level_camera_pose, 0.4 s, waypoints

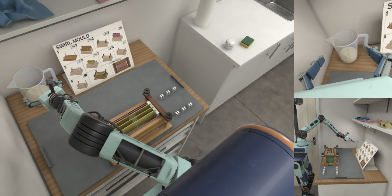R -453 863 626, -69 44 58, 64 0 77, 138. Base. Camera 1052, 6 82 57, 100 -8 0
R387716406431544558564500577138 B500500500

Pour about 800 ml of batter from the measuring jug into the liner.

R380729415431543558564499577138 B500501500
